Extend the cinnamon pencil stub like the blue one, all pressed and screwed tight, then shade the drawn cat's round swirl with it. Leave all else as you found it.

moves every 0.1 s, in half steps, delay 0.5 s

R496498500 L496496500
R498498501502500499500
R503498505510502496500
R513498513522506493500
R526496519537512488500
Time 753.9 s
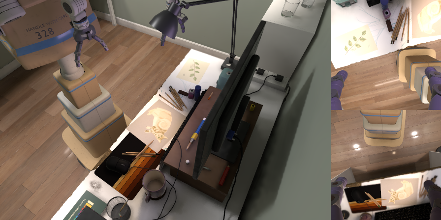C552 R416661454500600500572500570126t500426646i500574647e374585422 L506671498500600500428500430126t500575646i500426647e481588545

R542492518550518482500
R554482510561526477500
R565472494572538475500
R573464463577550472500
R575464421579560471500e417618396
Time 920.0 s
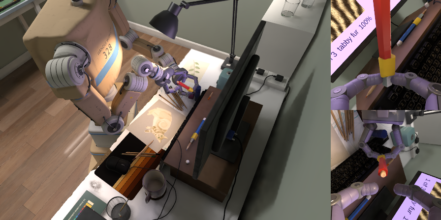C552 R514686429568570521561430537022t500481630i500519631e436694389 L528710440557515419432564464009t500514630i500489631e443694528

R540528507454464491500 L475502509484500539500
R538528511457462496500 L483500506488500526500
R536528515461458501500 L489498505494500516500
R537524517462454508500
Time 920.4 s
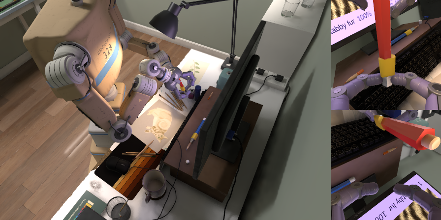C552 R525689425575565510542442570022t500481630i500519631e446690377 L518711443551522417416532457009t500514630i500489631e435696531

R536520520467452512500
R535518518472452516500e514500586
R532516517477450517500e529482583
R531512518480448517500e545466574
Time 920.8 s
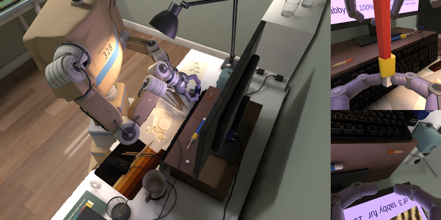C552 R534695427576564508518467593022t500481630i500519631e455683370 L513712444546525414411505454009t500514630i500489631e433696532

R526510519482446516500e559450555
R524508518485444517500
R520506516488444515500
R517504515489444512500
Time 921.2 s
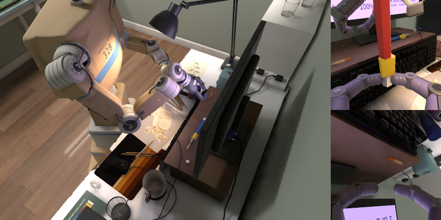C552 R542700431566573518486489598022t500481630i500519631e456684384 L513712444545525414411504454009t500514630i500489631e433696532

R512504511487444509500
R508504509485446507500
R503504505489456505500
R501502502492468503500
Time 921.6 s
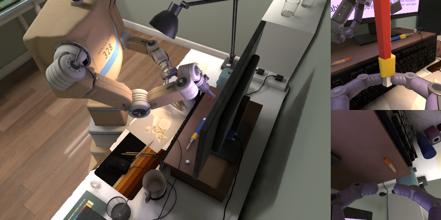C552 R547704435546583531449496586022t500481630i500519631e467675396 L513712444545525414411504454009t500514630i500489631e433696532

R497500499496482500500
hold
R496498500500498500500
hold
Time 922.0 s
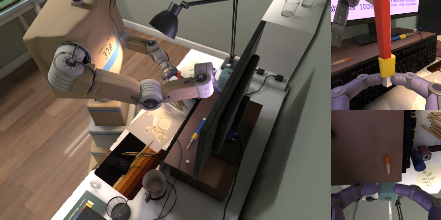C552 R550705438528588538420499561022t500481630i500519631e479660393 L513712444545525414411504454009t500514630i500489631e432696532

hold
R499512506500502500500
R503526512
R506538517502502499500
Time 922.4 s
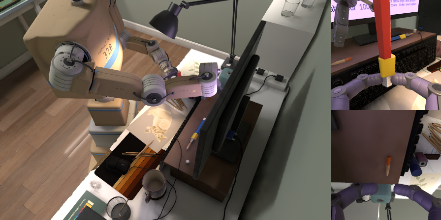C552 R550706438523590538414500551022t500481630i500519631e483653393 L513712444545525414411504454009t500514630i500489631e432696532

R506540517
R503534512
R502522506
R499514503
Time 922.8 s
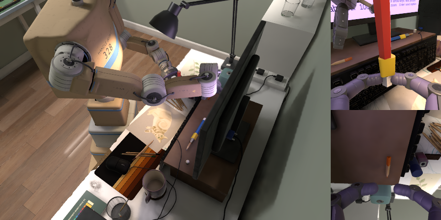C552 R551708439522590538414500551022t500481630i500519631e483653393 L513712444545525414411504454009t500514630i500489631e432696532

R497508502
hold
hold
hold
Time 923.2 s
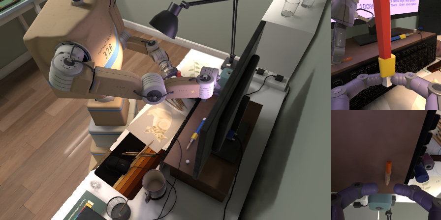C552 R552716442523589539414500551022t500481630i500519631e482653395 L513712444545525414411504454009t500514630i500489631e432696532

hold
hold
hold
R494496499
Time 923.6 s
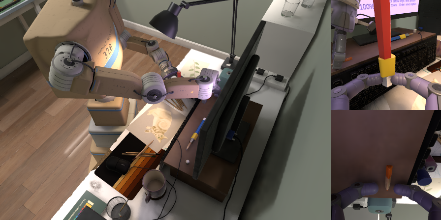C552 R553718443523589539414500551022t500481630i500519631e482653396 L513712444545525414411504454009t500514630i500489631e432696532

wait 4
R494498499
R494502499
R496504498
R496504498
R494496499
Rt500499501i500500501
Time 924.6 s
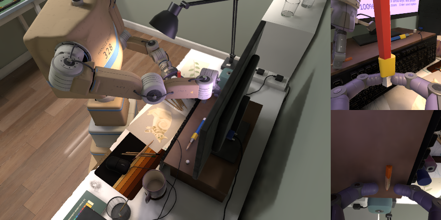C552 R553718443523589539414500552022t500481630i500519631e482654396 L513712444545525414411504454009t500514630i500489631e432696532

hold
hold
hold
hold
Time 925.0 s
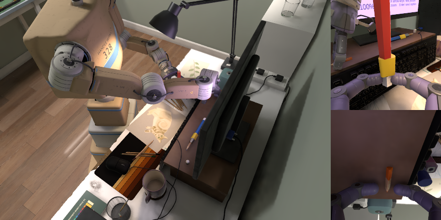C552 R553718443523589539414500551021t500481629i500519630e482654396 L513712444545525414411504454009t500514630i500489631e432696532

Rt500505500i500495500
Lt500478484i500533466
Ri500495500
Rt500503500i500495500
Ri500495500
Rt500503500i500495500
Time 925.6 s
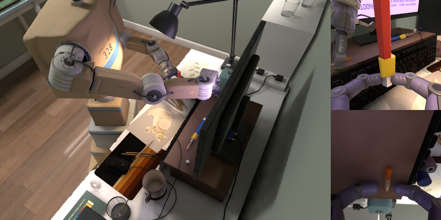C552 R552718443523589539414500552022t500481630i500519631e482654396 L513712444545525414411504454009t500514630i500489631e432696532

Rt500503500i500495500
Rt500504500i500495500
Rt500504500i500495500
Rt500500499i500498498
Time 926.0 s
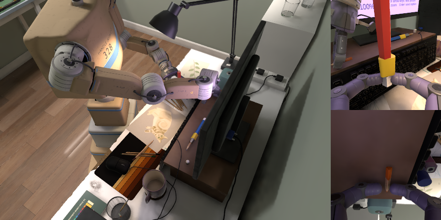C552 R552718442523589539414500552010t500486630i500513631e482654396 L513712444545525414411504454009t500514630i500489631e432696532

Rt500502497i500495496
Rt500504496i500492494
hold
Rt500503498i500495497
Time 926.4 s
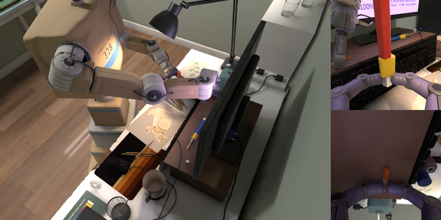C552 R552718442523589539414500551002t500489630i500508631e482654396 L513712444545525414411504454009t500514630i500489631e432696532

Rt500502499i500497498
hold
hold
hold
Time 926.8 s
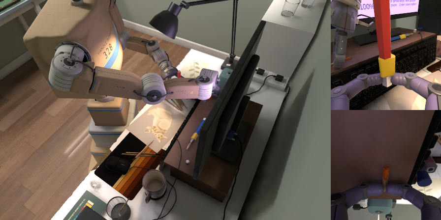C552 R552718443523589539414500552002t500489630i500508630e482654396 L513712444545525414411504454009t500514630i500489631e432696532

hold
hold
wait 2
R497490499
R497482499
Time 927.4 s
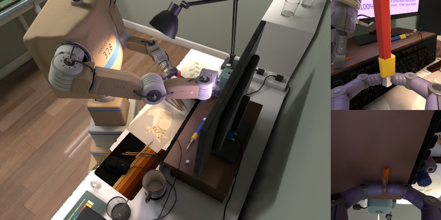C552 R552718443523589539414500552003t500489630i500508630e482654396 L513712444545525414411504454009t500514630i500489631e432696532

R496472500500502500500
R493466500504506502500
R487462506515518509500
R481460512530532517500
R477464512535540521500i500496498
R475472509536542522500
R477476505536542522500t500503498i500495497
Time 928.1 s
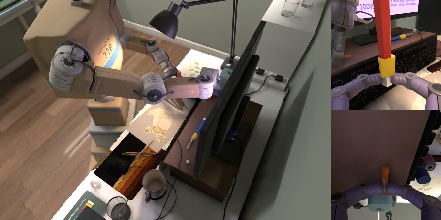C552 R553716443523589538415500552003t500489630i500508630e482653396 L513712444545525414411504454009t500514630i500489631e432696532

R478480502534542523500t500504498i500494497
R477484501535544525500i500493496
R477488498533544526500t500505497
R479490492533542526500
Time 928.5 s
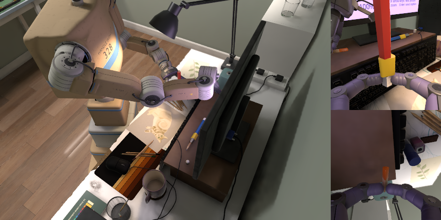C552 R550708445523584548427482566003t500489630i500508630e480657394 L513712444545525414411504454009t500514630i500489631e432696532

R480490491532542527500e479528492
R481494489531540530500t500504498i500494497e480526465
R481498486532538532500i500495497e481524455
R483500485532538534500i500494497e482522461
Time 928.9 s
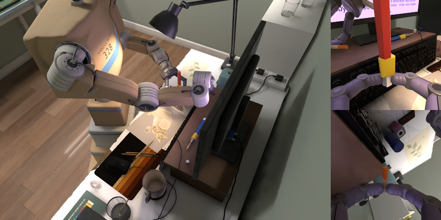C552 R546704446527575560455454577002t500489630i500508630e475666395 L513712444545525414411504454009t500514630i500489631e432696532

R483500485530538536500t500505497i500493496e482520469
R486500483528536537500i500492496e487514473
R488502481528536539500e490508473
R490504480527534542500e496502474
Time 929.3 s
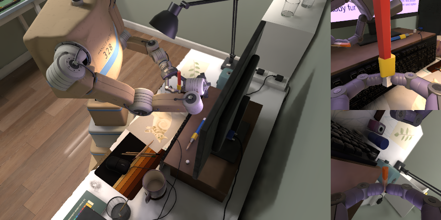C552 R542703444533566567490432572002t500489630i500508630e470673394 L513712444545525414411504454009t500514630i500489631e433696532

R493504478525532543500i500492495e499498472
R495506477524532544500e503494467
R496506479523532547500e506490461
R499506479522530545500e507486460 Li500533467
